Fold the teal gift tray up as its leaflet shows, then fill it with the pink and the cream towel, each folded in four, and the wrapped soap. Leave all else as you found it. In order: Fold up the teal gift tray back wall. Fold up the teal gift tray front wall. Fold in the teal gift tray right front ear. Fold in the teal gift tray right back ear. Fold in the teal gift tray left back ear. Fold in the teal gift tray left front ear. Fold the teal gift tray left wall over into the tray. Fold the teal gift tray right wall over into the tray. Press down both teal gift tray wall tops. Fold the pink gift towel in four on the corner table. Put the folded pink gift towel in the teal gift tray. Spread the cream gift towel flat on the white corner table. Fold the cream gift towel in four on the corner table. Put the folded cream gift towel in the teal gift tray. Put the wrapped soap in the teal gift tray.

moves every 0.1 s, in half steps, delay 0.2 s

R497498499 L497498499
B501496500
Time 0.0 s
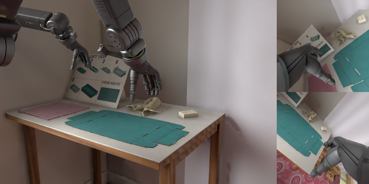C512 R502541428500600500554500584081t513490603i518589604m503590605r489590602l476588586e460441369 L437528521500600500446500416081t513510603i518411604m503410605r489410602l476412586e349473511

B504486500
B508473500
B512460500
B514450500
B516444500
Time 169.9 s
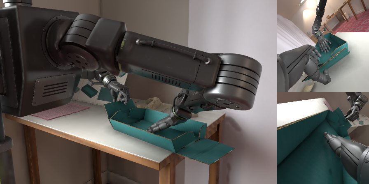C512 R523591459504599510432495573025t546587562i522620582m504629585r485622582l467603571e546523370 L480570505524594477432534565028t513489590i513432592m505463563r492466556l482467550e384527516

L449488549493504494500
L449492549e474490501
Ri500499501m502479518 L451500548497502499500
L453506547
Ri500498501 L454510544500502500500
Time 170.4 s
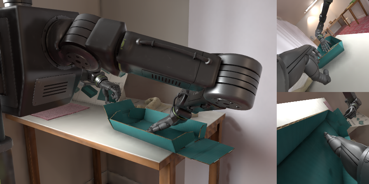C512 R523591459504599510432495573025t546587562i522621582m503629585r485622582l467603571e546523370 L471569515530591471436542564028t513489590i513432592m505463563r492466556l482467550e378529515

Ri500499500 L461514539
Rm502479517 L468514532
L477512523
Ri500500499 L485508515
hold
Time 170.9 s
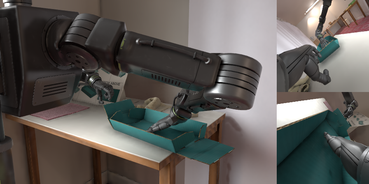C512 R523591459504599510432495573024t546587562i522620583m504629586r485622582l467603571e546523370 L462570523530590470436543564028t513489590i513432592m505463563r492466556l482467550e375529515

Ri501500498
Ri501500498
Ri501501497m502480516
Ri501501496
Ri501502495
Ri500502495
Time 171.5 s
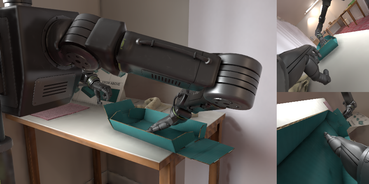C512 R523591459504599510432495573025t546587562i523620582m504629586r485622582l467603571e546523370 L460572525530591470436542564028t513489590i513432592m505463563r492466556l482467550e375529515

Ri499500500
Ri499498503m502479517 L502500499
Ri500497504
Ri500498503m502478517
Ri500500501
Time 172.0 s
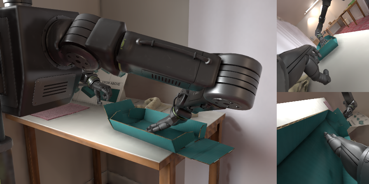C512 R523591459504599510432495574025t546587562i522621579m504629585r485622582l467603571e546523370 L460572525530591470436542565028t513489590i513432592m505463563r492466556l482467550e375529515

Ri500499502
Rm502478518
Ri500499501m502477518
Ri500500501 Lt500501502i500498503m500500502
Lt502506509i500492510m500498515r500502507l500501502
Lt501512512i502485512m499484532r499495528l501502516
Lt499518510i503484508m498457537r497466544l498485536
Rm502477519 Lt500515504i505488502m499455525r499451537l494455535
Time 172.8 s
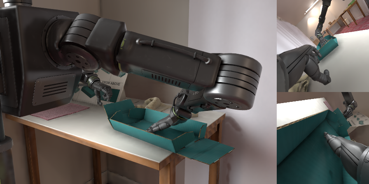C512 R523591459504599510432495574025t546587562i522621581m504629585r485622582l467603571e546523370 L461572525530591470436542565032t514491594i513429597m505463568r492467558l482467551e375529515

Lt499509500m500468509r499456516l492447517
Lm500483500r499473501l496465500
Lr500487498l500486495
Ri500499500 Ll501493496
Lm500499500
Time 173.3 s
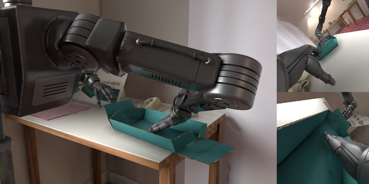C512 R523591459504599510432495574025t546587562i522621581m504629585r485622582l467603571e546523370 L461572525530591470436542565081t513510603i518411604m503414606r490417603l476419589e375529515

R502514495 Li500501500r500499500l500499500
Ri501500500
Ri501501499 L499500498l500500501
Ri501501498
hold
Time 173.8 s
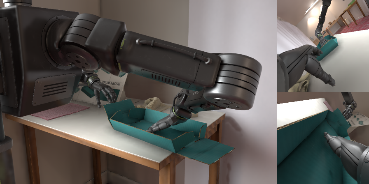C512 R523591459504599510432495574025t546587562i522620582m504629586r485622582l467603571e546523370 L461572525530591470436542565081t513511603i518412604m503410605r490410602l476413586e375529515

Ri500500498
Ri501500498 Ll500498499
Ri501501497m502477518
Ri501501496 L502500499
Ri501502495
hold
Ri499499502
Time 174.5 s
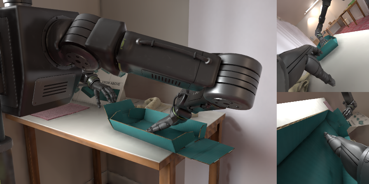C512 R523591459504599510432495574025t546587562i523621580m504629586r485622582l467603571e546523370 L461572525530591470436542564081t513511603i518412604m503410605r490410602l477412586e375529515

Ri499498504 Lt500498500i500501500m500502500r500502500l500501500
Rm501477517 L501502497i500501500
Ri500500501 L501504493t500497501i500502501m500503500r500503500l500502501
Ri500499501 L502504490l500503502
Ri500500501m502477518 L503506488t500496501i500504501m500503500r500502500l500502501
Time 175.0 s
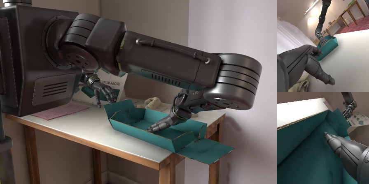C512 R523591459504599510432495574025t546587562i523621581m504629586r485622582l467603571e546523370 L461572525530591470436542565081t513509603i518413604m503412605r490412602l477414586e375529515

L505506487t500494501i500505501m500501500r500503500l500502501
Ri500499501 L508508483t500485502i500508502m500503501r500506500l500503502
Ri500500499m502476518 L509506481t500497500i500503500m500505500r500504500l500500501
Ri500500499m502476519 L511506480t500492501i500505501m500504501r500505500l500504502
Ri500499501 L513504479t501477499i500512500m500507500r499504500l500504502
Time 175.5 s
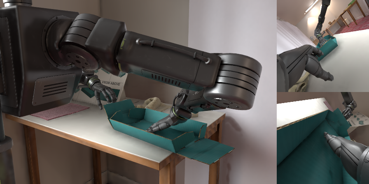C512 R523591459504599510432495573025t546587562i523621581m503629585r485622582l467603571e546523370 L461573523530591470436542564071t513501605i518419606m503415605r490417602l477417588e375530515

L513502479t500501499i500501499m500504500r499504500
L515500480t500507498i500498498m500504499r500504500l500503501
L515500480t499508499i500500499m500505500r500504500l500505501
L516500482m500505500r500504500l500503501e508496503
L517500479t500488500i500508501r500505500l500504500
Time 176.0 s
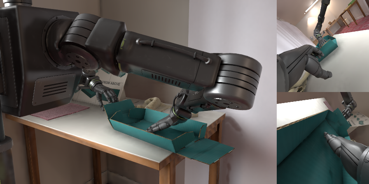C512 R523591459504599510432495573025t546587562i523621581m503629585r485622582l467603571e546523370 L464574519530591470436542564058t513495605i518424605m503424605r489424602l477423591e375531514

L520496480t502471495i500515499m500507499l500503500
L521494478t500499500i500502500m500504500r500503500l500503500
L523492477i500497500
L524486474t499513501
L525476473
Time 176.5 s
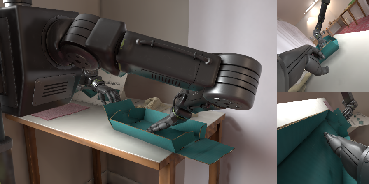C512 R523591459504599510432495573025t546587562i523621581m504629585r485622582l467603571e546523370 L468573515530591470436542564035t513481604i518435605m503432605r489430602l477429592e376531515

Ri500499502m502476519 L529466472
L530464469
L533466466
L534474463m500499500
Ri500499501m502477519 L538480461
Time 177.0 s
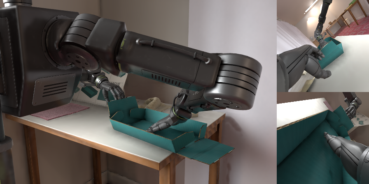C512 R523591459504599510432495573025t546587562i522621581m504629586r485622582l467603571e546523370 L473568509530591470436542565046t512490604i518431606m503432605r489430602l477429592e378530515

L539486461e528494503
Ri500499500 L539490461e528494503
Ri500500499m502478518 L538496461
Ri500499501 L535502465
L530510469m500498500
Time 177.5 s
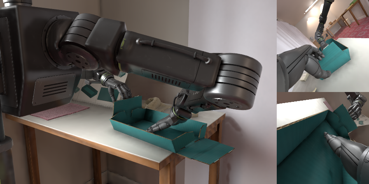C512 R523591459504599510432495574025t546587562i522621581m504629586r485622582l467603571e546522370 L480565503530591470436542565045t512490604i518431606m503432605r489430602l477429592e383528516

L525514473
L521518478
L516520482
Rm502478517 L511520486m500501500
L509520490m500501500
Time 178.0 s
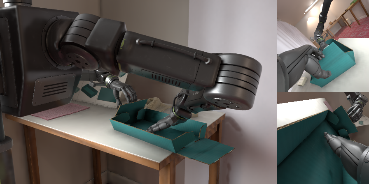C512 R523591459504599510432495574025t546587562i522621581m504629586r485622582l467603571e546523370 L486566496530591470436542564046t512490604i518432605m503430605r489430602l477429592e387530515

L508516492
Rm502477518 L505512496
hold
hold
Li500502500
